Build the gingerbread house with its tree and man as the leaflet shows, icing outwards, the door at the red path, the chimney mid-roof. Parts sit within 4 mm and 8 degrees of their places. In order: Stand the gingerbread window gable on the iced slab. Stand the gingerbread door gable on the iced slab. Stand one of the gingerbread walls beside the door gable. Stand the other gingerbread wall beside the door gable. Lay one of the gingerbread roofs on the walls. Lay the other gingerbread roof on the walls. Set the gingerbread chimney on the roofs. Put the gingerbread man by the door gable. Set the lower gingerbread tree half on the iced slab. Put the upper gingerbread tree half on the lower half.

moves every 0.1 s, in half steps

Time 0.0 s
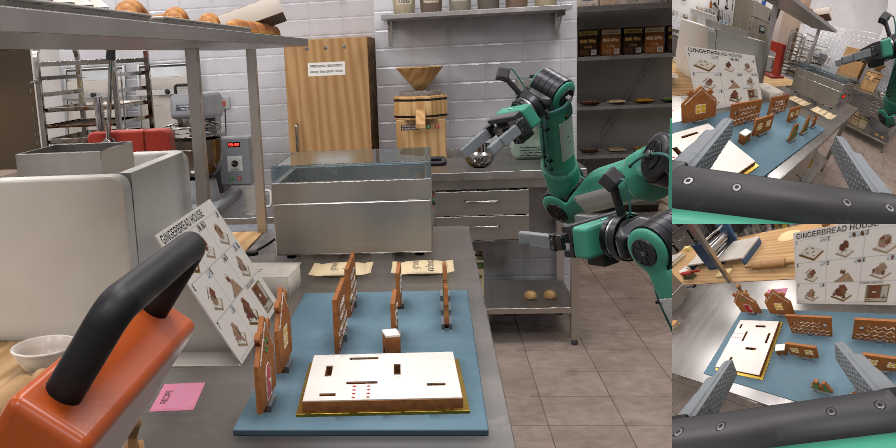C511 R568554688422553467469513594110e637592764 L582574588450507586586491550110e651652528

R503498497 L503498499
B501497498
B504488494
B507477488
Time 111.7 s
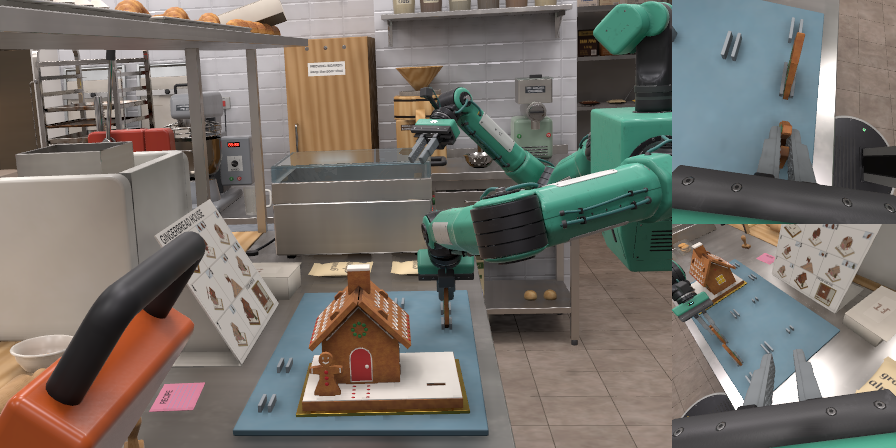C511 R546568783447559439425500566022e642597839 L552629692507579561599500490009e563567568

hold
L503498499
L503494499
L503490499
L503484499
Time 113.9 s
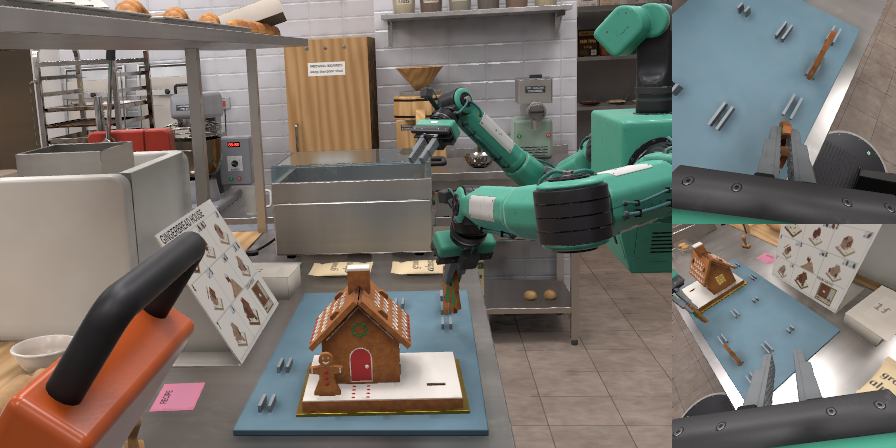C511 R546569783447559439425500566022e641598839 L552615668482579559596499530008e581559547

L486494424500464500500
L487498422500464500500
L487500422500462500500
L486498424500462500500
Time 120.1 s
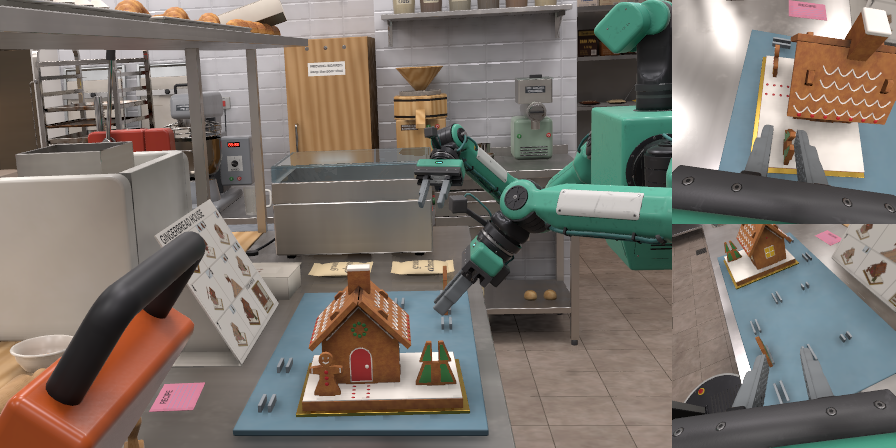C511 R551593747470561426407500537036e633611829 L537602587434574511516500599024e644560523

R514556419501478498500 L493408457503522517500e561504501
R515554421503478499500 L494408456503522517500e554510502
R514554421503478499500 L495406456505522518500e542510504
R513554422500478500500 L496408459506522516500
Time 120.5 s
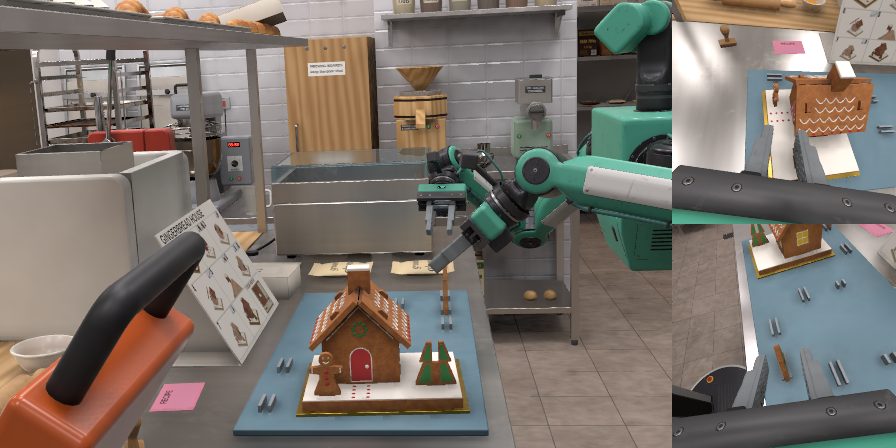C511 R554606729484562423402501521036e625620820 L535581577428565525532499595024e656562523

R512548433500482500500 L496420465505518513500
R511538450502486501500 L497436472504514511500
R506532472502490501500 L498452479503512508500
R505526489 L501466487502508505500
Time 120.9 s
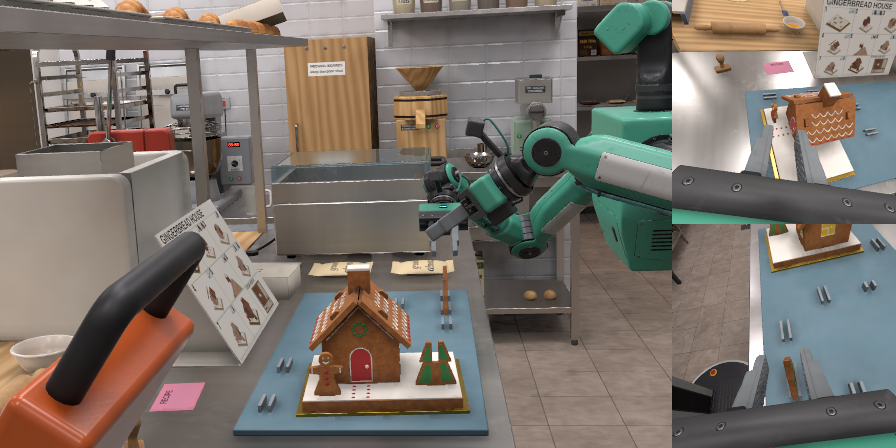C511 R555614719492563423401500511036e621625814 L534569571427559535542499591024e659563523

R505514498 L502482496
L502492501499500502500
hold
R501498503
hold
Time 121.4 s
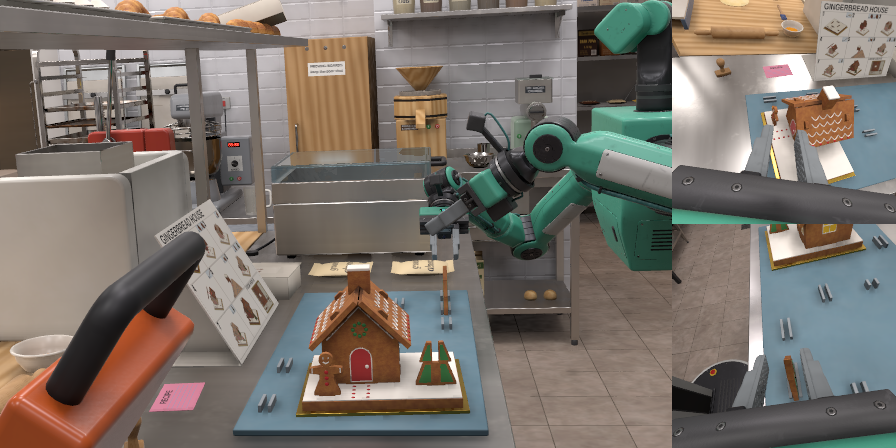C511 R555616719492563423401500511036e622626813 L534568570426558535543500590024e659563523

L504498502
R503500503
R502500505 L505498502
hold
R501498503
hold
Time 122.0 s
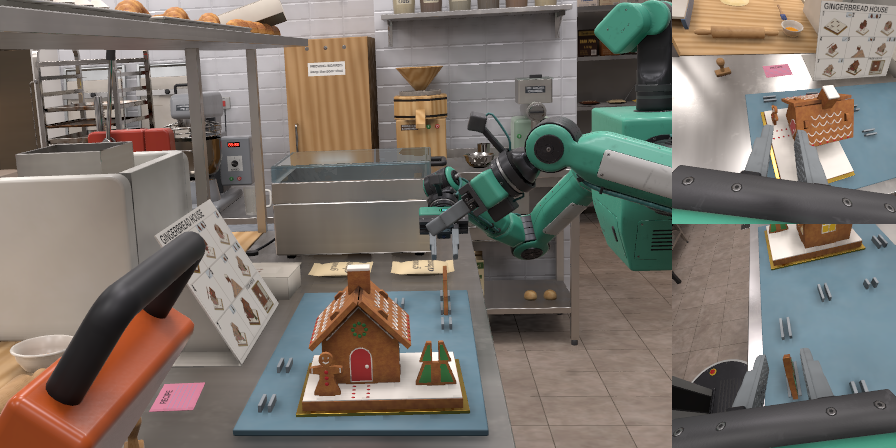C511 R555616719492563423401500511036e622626814 L534568570426558535543500591024e660563523

hold
R501506498498500499500
R501516494498498499500
R500522489498498499500
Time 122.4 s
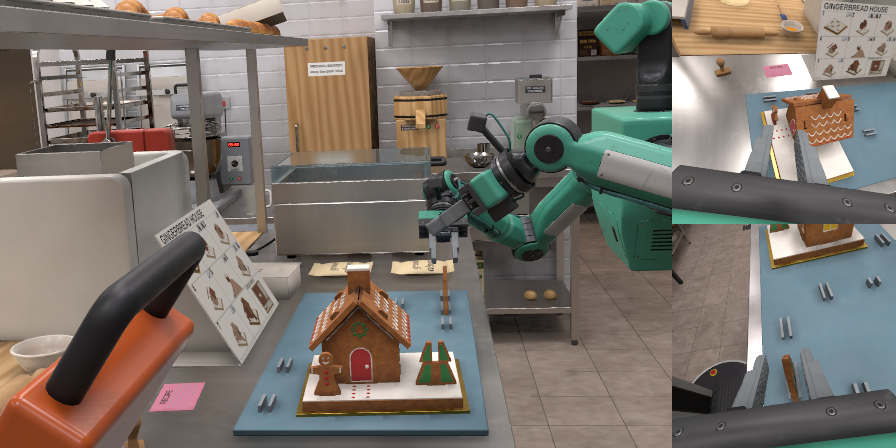C511 R555618718493562422401501510036e623627813 L534568570426558535543500590024e659563523

R499524488498498499500
R499524488
R501520492
R502514495
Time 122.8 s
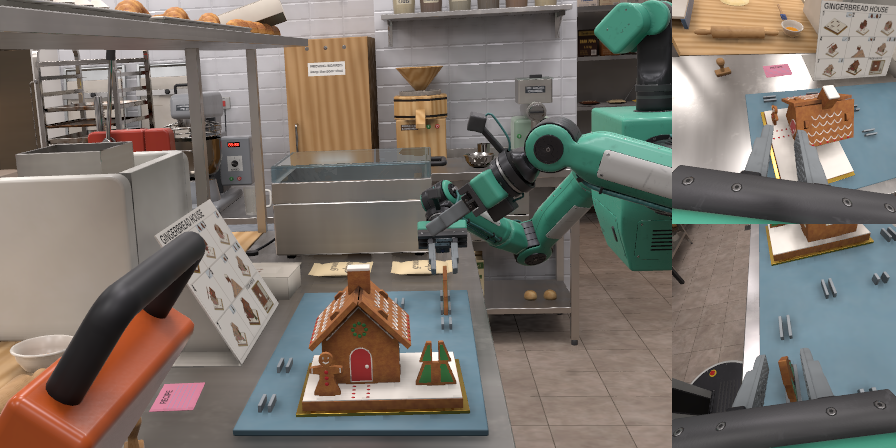C511 R555623716493562422400502509036e623629811 L534568570426558535543500590024e659563523

R502508496
hold
R501500503
R501500503500500500464
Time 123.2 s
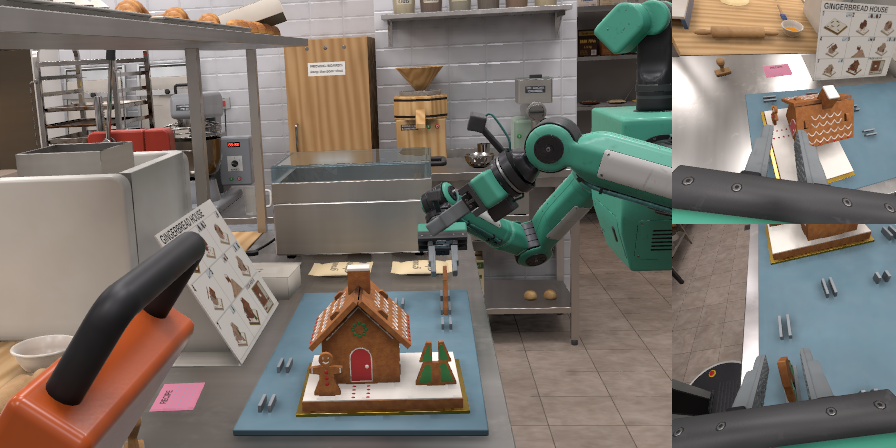C511 R554624715493562422400502510036e624630810 L534568570426558535543500590024e659563523

hold
R504498502
hold
hold
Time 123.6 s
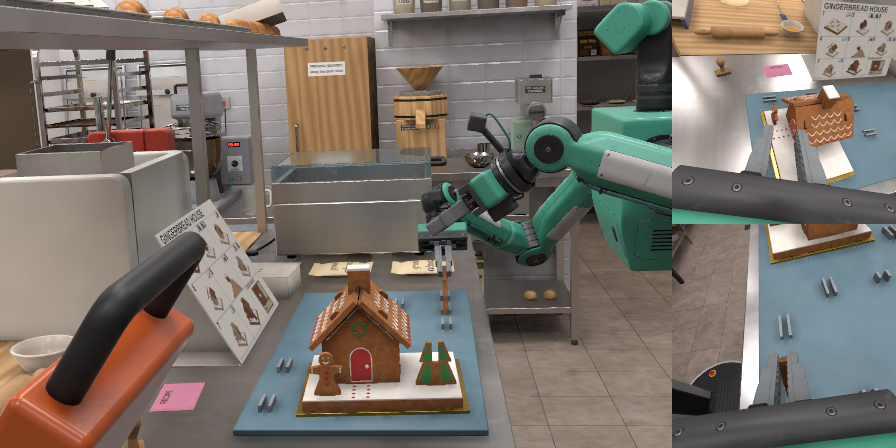C511 R555624715494562422400502510008e624630810 L534568570426558535543500590024e659563523

R501494503
R501490503
R502482501
R504476502
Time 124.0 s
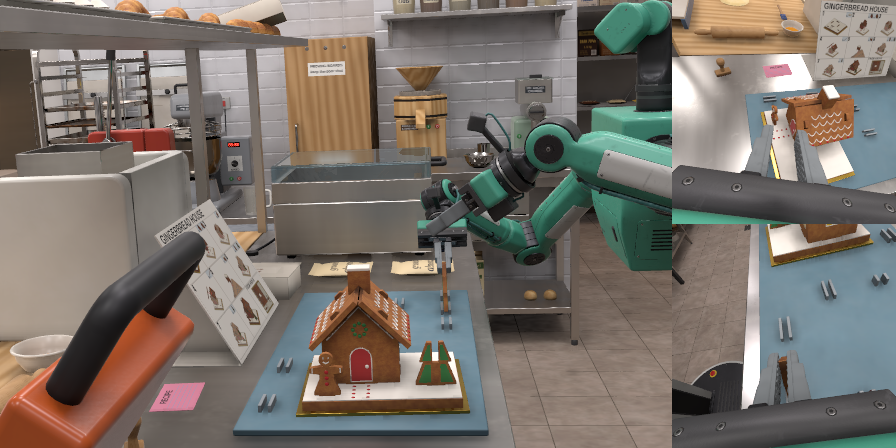C511 R554622715493562422400502510008e623629810 L534568570426558535543500590024e659563523

R504472502
R504468502
R504474502
R502482501
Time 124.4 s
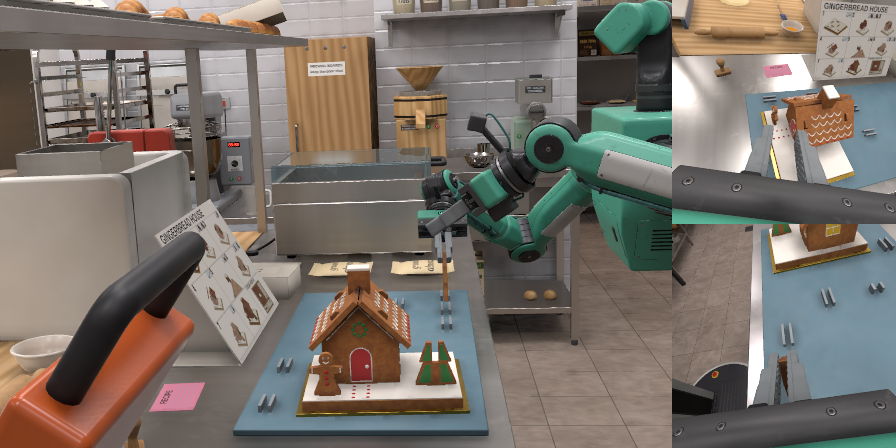C511 R555616715493562422400502510008e620627811 L534568570426558535543500590024e659563523

R501490503
hold
R504498502
hold
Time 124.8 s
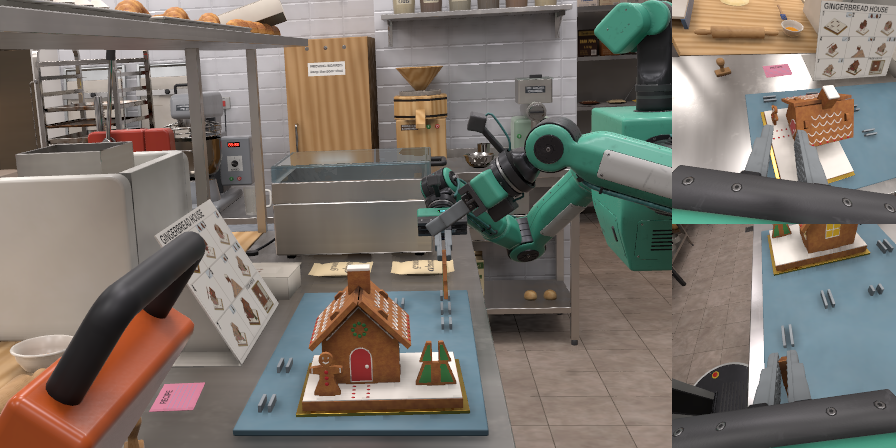C511 R555615715493562422400502510008e619626811 L534568570426558535543500590024e660563523

hold
hold
R501480503e490498493
R502460501
R501442487
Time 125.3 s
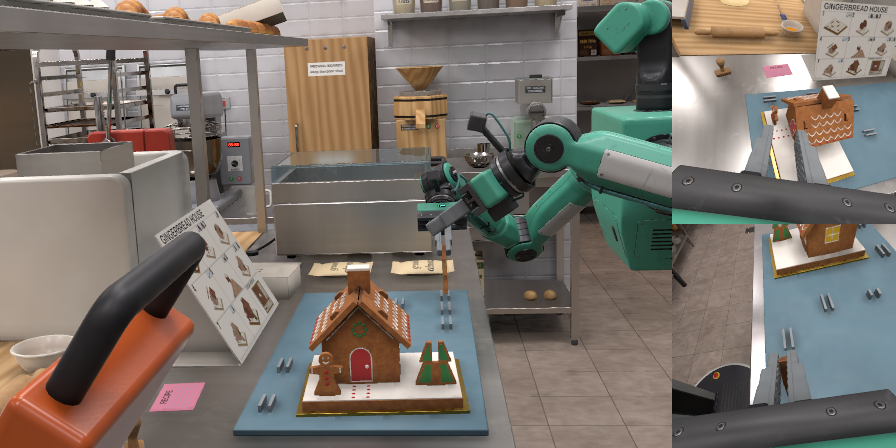C511 R554611715493562422400502510008e617626810 L534568570426558535543500591024e660562523

R499432469
R494438440
R489452416
R487466402e422494424
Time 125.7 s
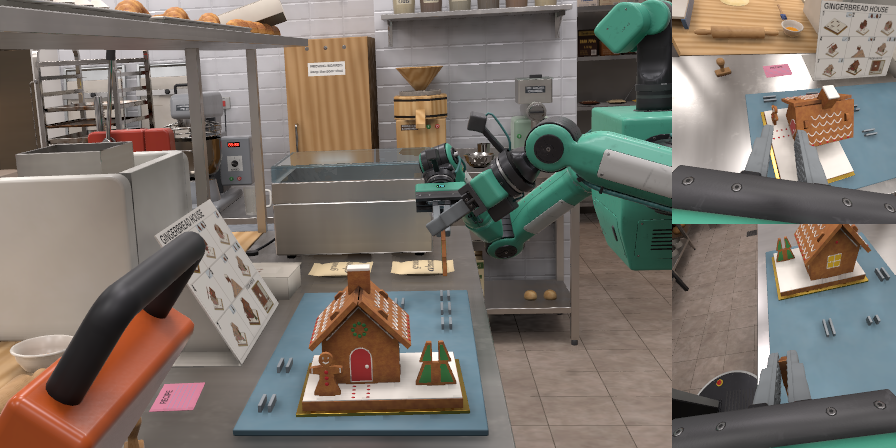C511 R552598702494562422400502509008e602621802 L534568570426558535542500591024e660563523

R488478398e432496417
R488486398500498500500e440494418
R487490398e445492416
R487494398e452492415
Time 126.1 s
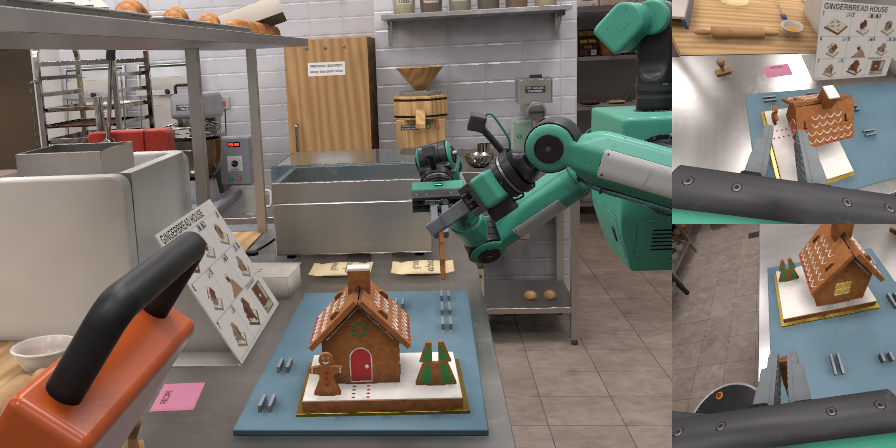C511 R549595679495562422400502508008e587620783 L534568570426558535543500591024e660563523

R487494398e459490416
R487494398499500502500e461488415 Le494506499
R487494396e466484415
R487494396e471482413
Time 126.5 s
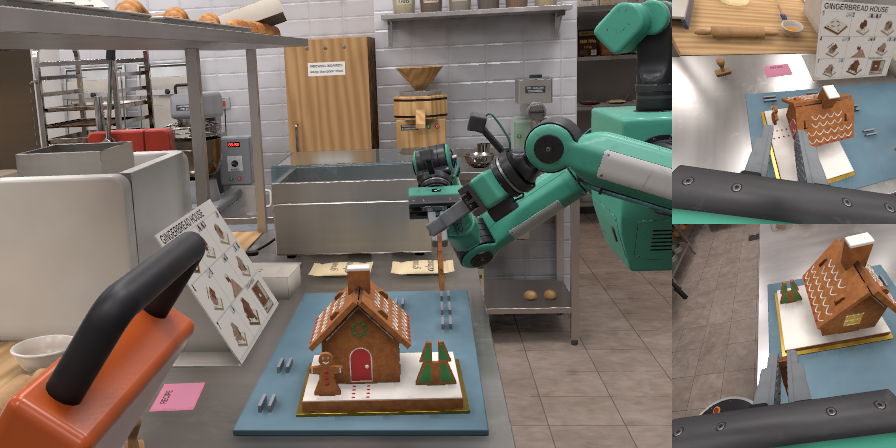C511 R545594655495562422400502508008e578617764 L534568570426558535543500591024e659563523

R487494398e476480412
R487494398e477478413
R485494397499500502500e482474413
R485494397e487472411
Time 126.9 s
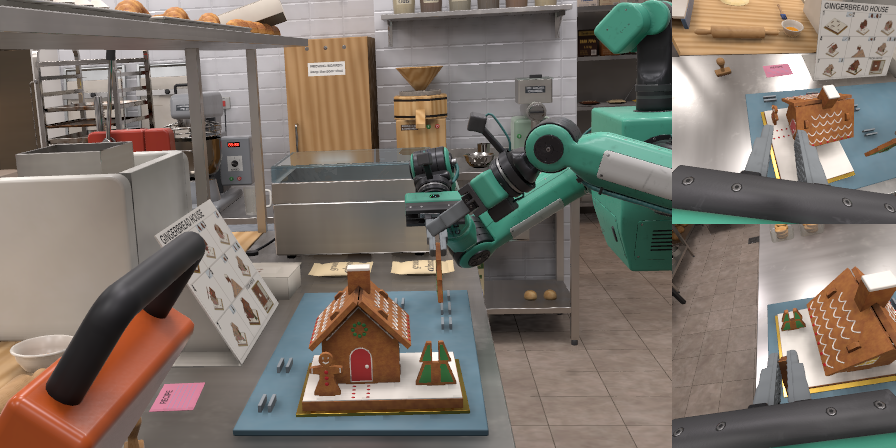C511 R542593631495563422400501507008e573611745 L534568570426558535542500591024e659563523

R487496398e492470411
R487496398e493464413
R487498398500500500500e485442430
R489500407e480428447
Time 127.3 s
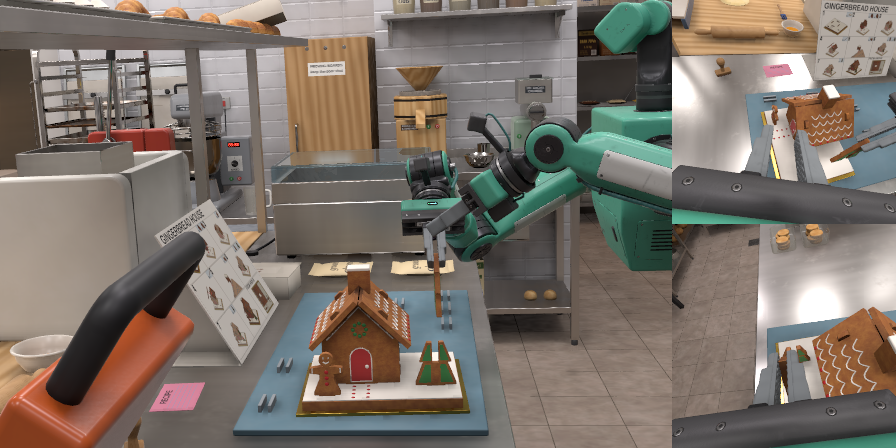C511 R538593608495563423400501507008e570601727 L534568570426558535543500591024e659563523

R489502423497500501500e483432460
R491508441497500501500e491450465
R493512457e500472465
R495514478
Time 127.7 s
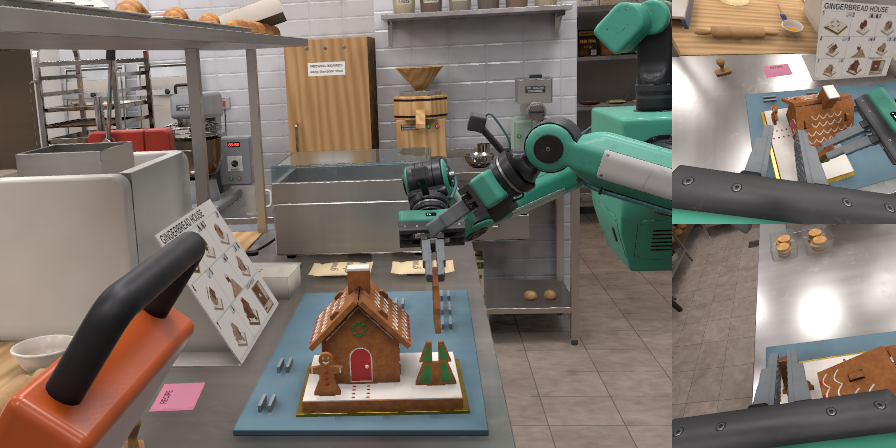C511 R536595593495563422400501507008e568590719 L534568570426558535543500591024e659563523

R499516493
R502510501
hold
hold
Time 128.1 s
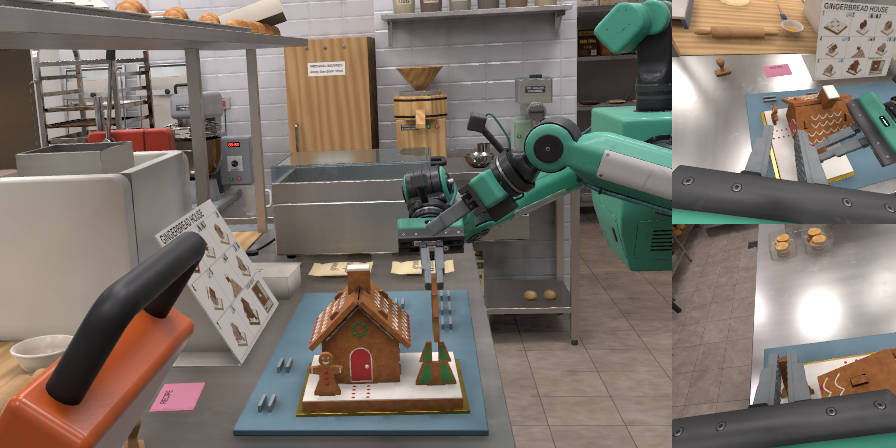C511 R535598592495562422400501507008e569591718 L534568570426558535543500590024e659563523

hold
R502500501
R500504500
R499508502499500502500
R501508503
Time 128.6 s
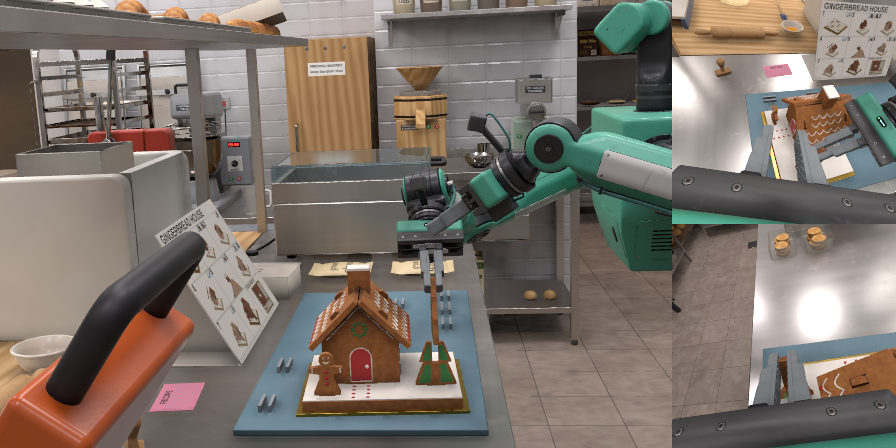C511 R535599592495562422400500507008e569592718 L534568570426558535543500590024e659563523

R503508503
R504508502
R504508502
R503508503
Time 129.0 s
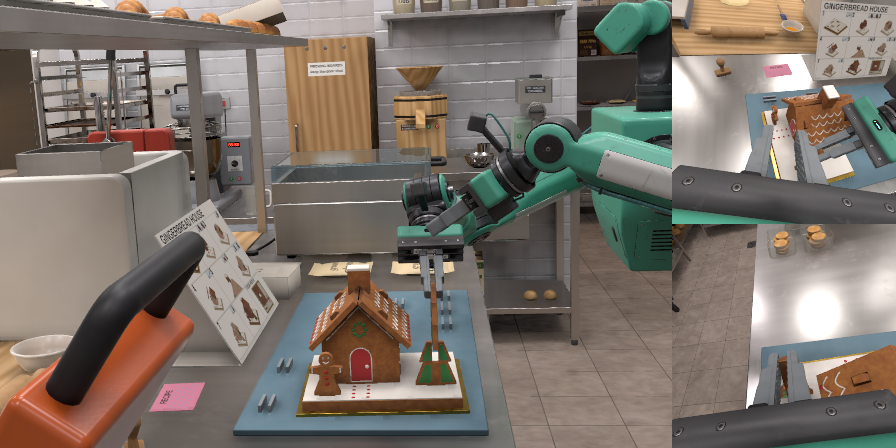C511 R535601592495562422400500507008e569593718 L534568570426558535543500590024e659563523

R501508503
R501508503
R504508502
R504508502
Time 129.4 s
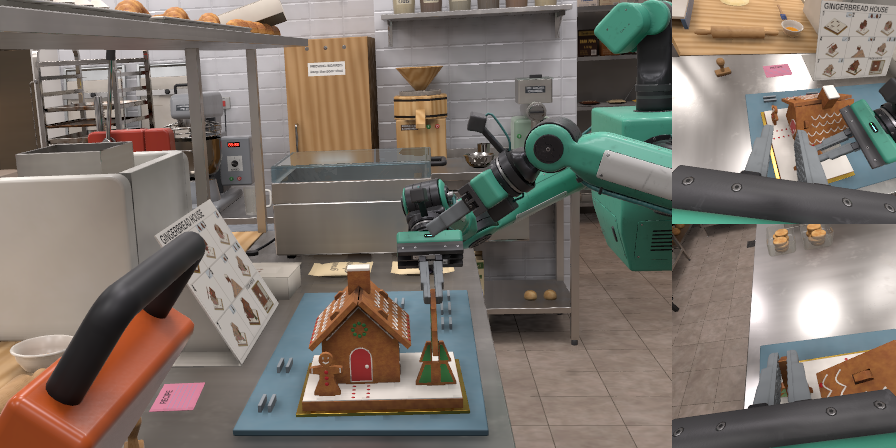C511 R535604592495562422400500507008e570594719 L534568570426558535543500590024e659563523

R503508503
R501508503
R502508501
R504510502
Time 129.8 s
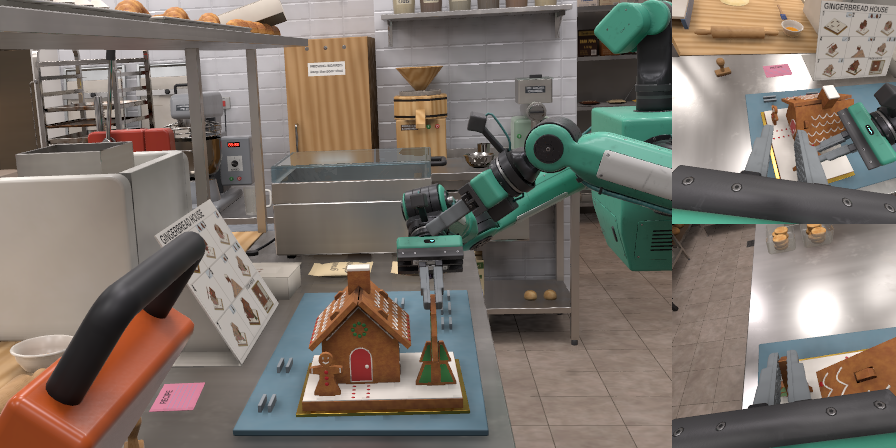C511 R535606592495562422400500507008e570595719 L534568570426558535543500590024e659563523

R503510503
R503508503
R503506503
R502508501
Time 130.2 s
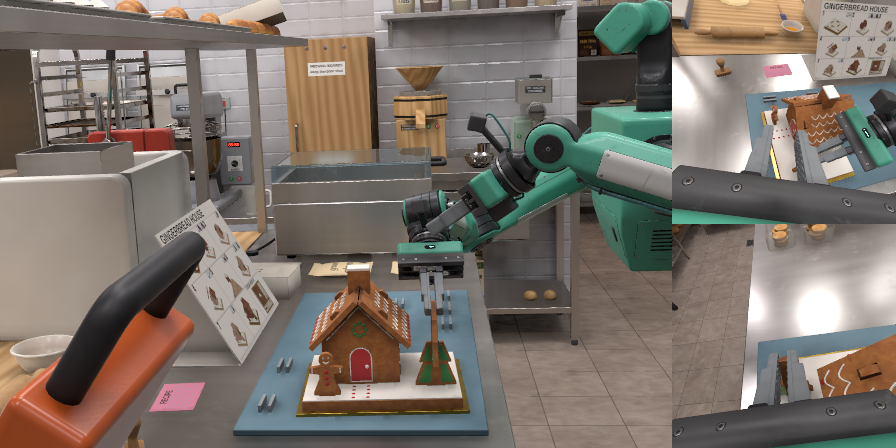C511 R535609592495562422400500507008e571597719 L534568570426558535543500590024e659563523

R502508501
R504508502
R503508503
R503508503
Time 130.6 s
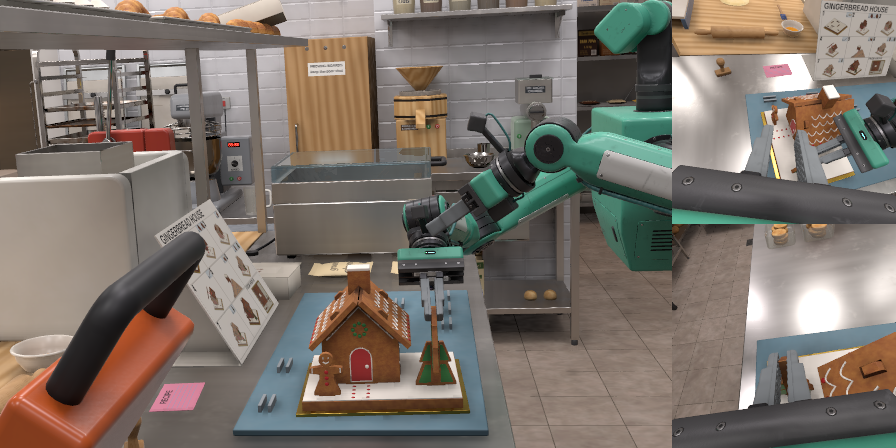C511 R535611592495562422400500507008e571598719 L534568570426558535543500590024e659563523

R501508503
R501508503
R504508502
R504510502
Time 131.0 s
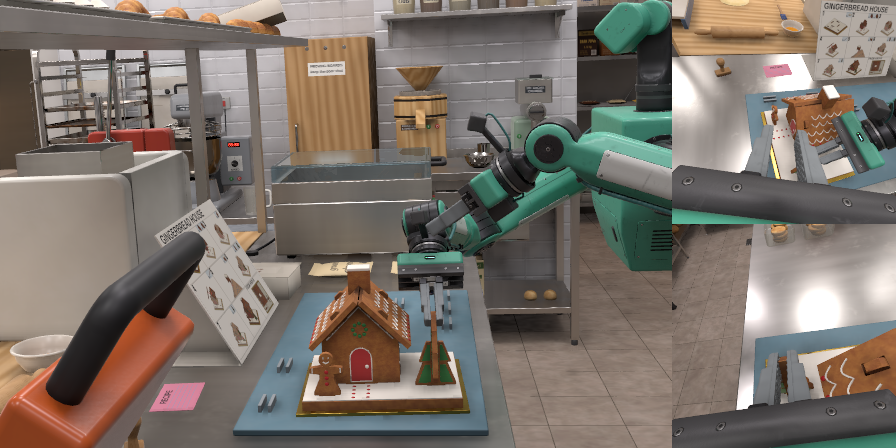C511 R535613592495562422400500507008e572599719 L534568570426558535543500590024e659563523

R503510503
R501508503
R501506503
R504506502
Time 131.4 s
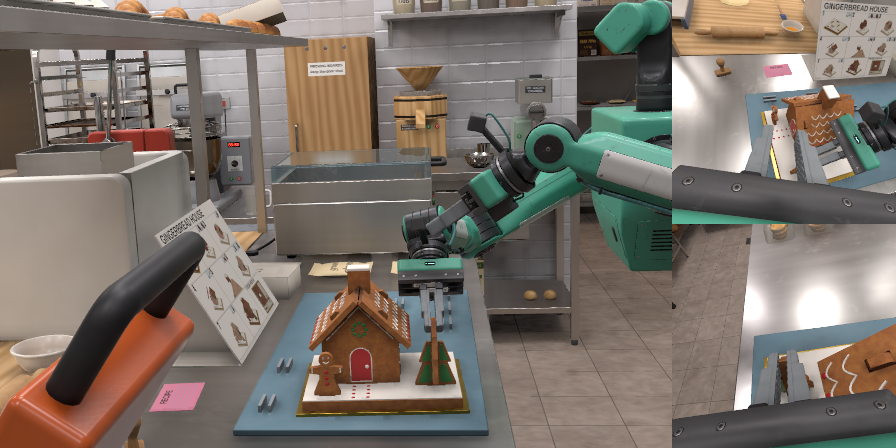C511 R535616592495562422400500507008e572600719 L534568570426558535543500590024e659563523

R504508502
R502508501
R501508503
R504506502
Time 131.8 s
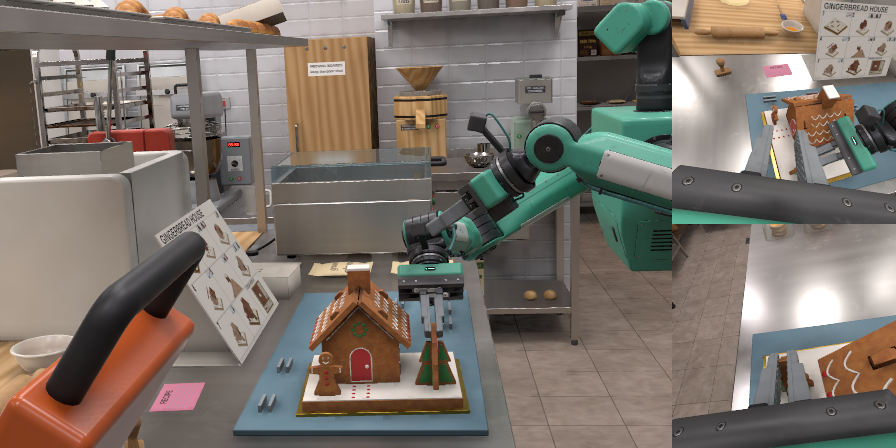C511 R535618592495562422400500507008e572601719 L534568570426558535543500590024e659563523

hold
R503500503
hold
hold
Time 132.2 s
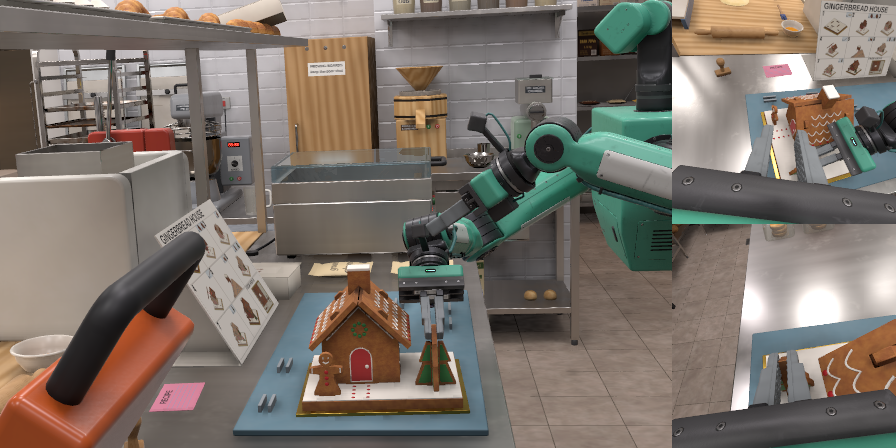C511 R535619592495562422400500507008e573602720 L534568570426558535543500590024e659563523

hold
R502500501502500501516
hold
hold
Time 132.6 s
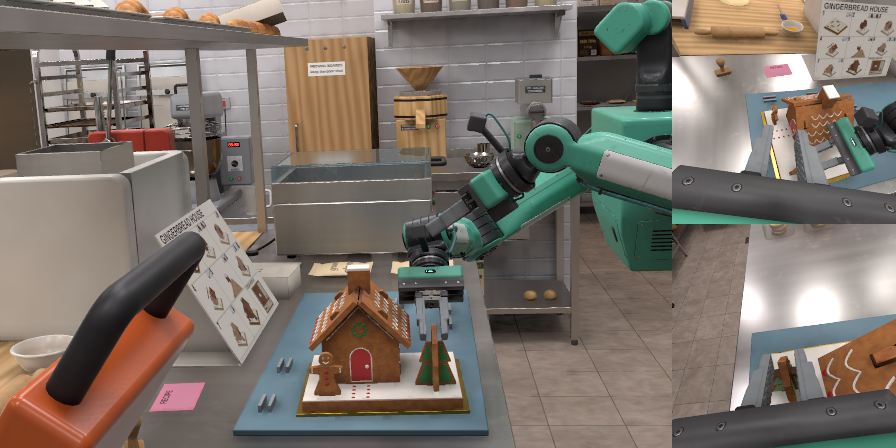C511 R535619592495562422400500507024e573602719 L534568570426558535543500590024e659563523

hold
R504490506
R504478511
R504466520
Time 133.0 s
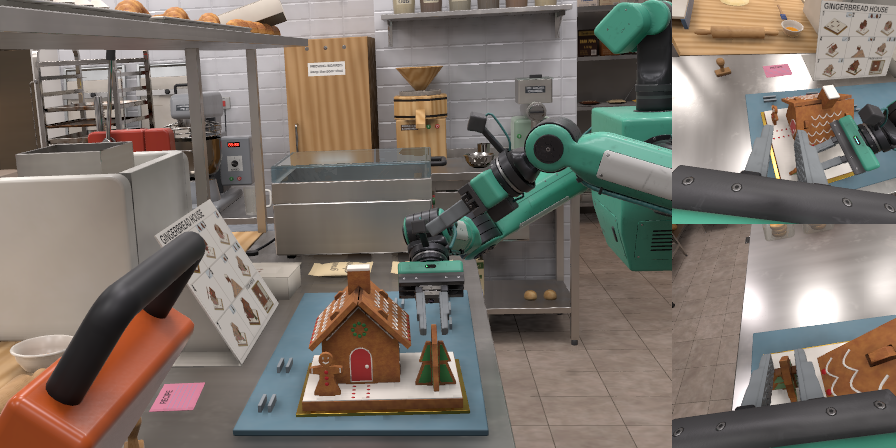C511 R535616593494563422400499507024e572601720 L534568570426558535543500590024e659563523

R507454527
R515442535498500499526e489490524
R524436544
R532434551
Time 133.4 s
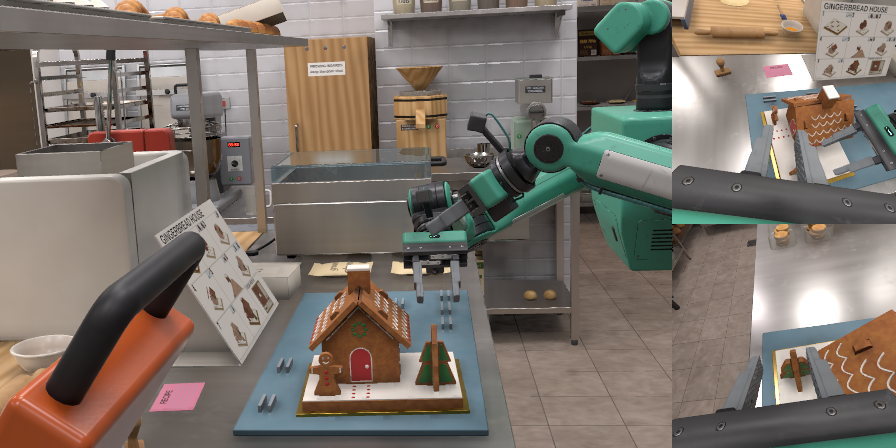C511 R539604601494562422400500507050e569599727 L534568570426558535543500590024e659563523

R536428558
R535430555
R529440548
R523454537
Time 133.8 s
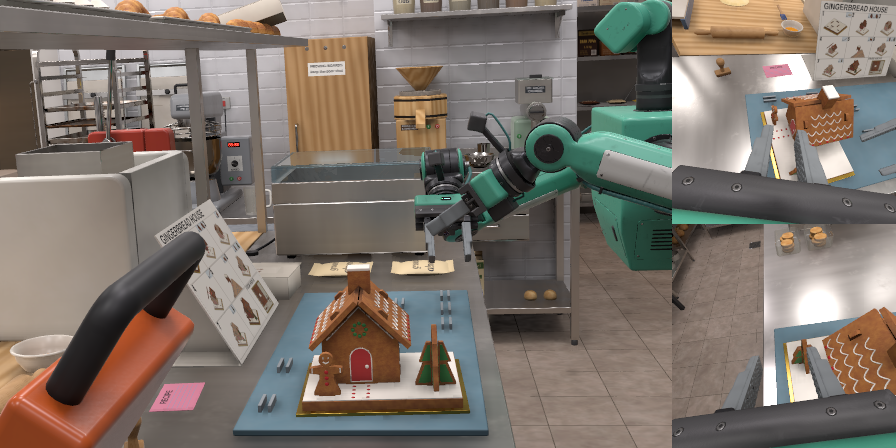C511 R545590612494562422400500507050e566594737 L534568570426558535543500590024e659563523

R519466526
R512480516
R506490507
hold
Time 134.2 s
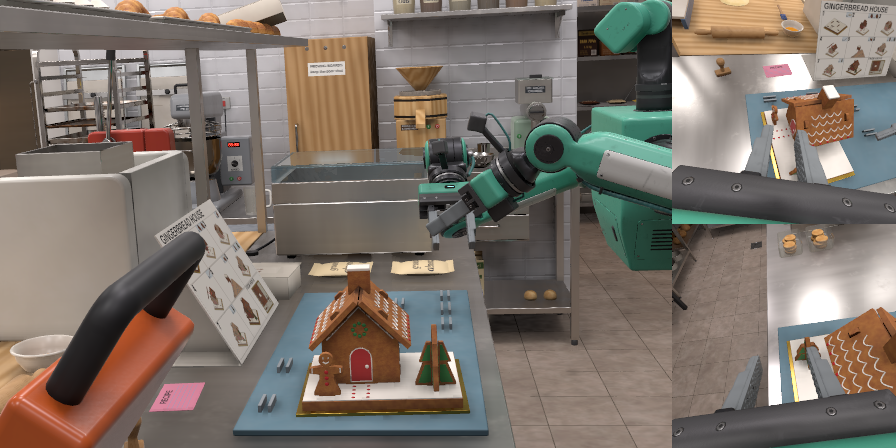C511 R547586615495562422400500507050e565593740 L534568570426558535543500590024e659563523

hold
hold
hold
hold
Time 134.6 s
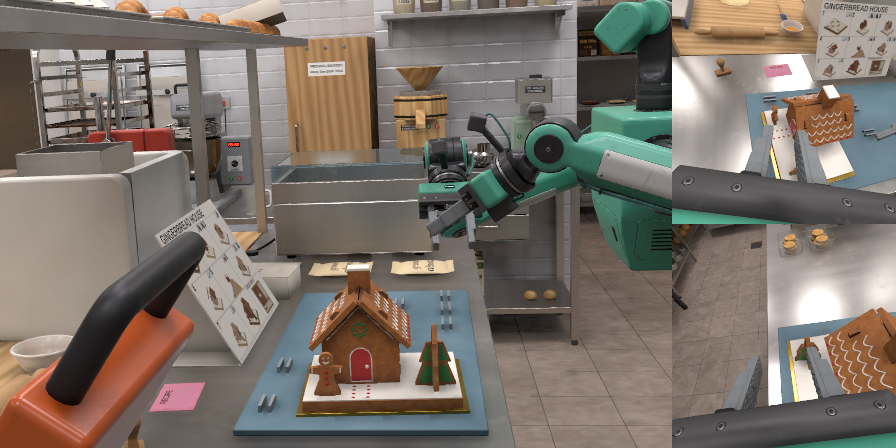C511 R547586615495562422400500507050e565593740 L534568570426558535543500590024e659563523

hold
hold
hold
hold
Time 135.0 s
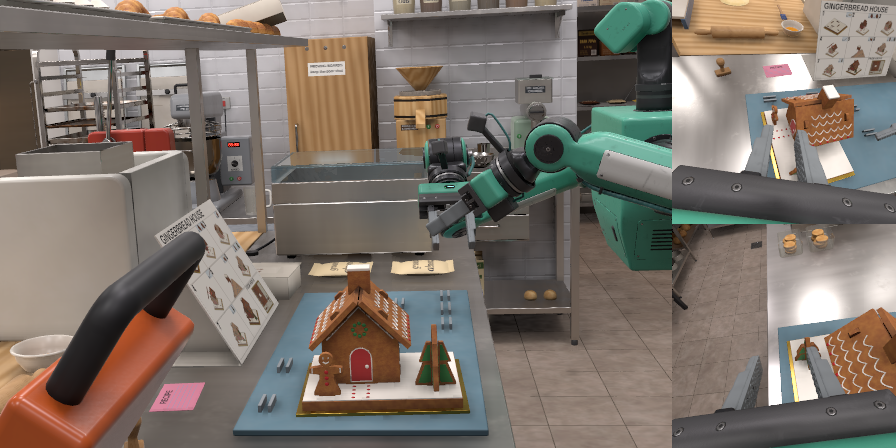C511 R547586615495562422400500507050e565593740 L534568570426558535543500590024e659563523

done
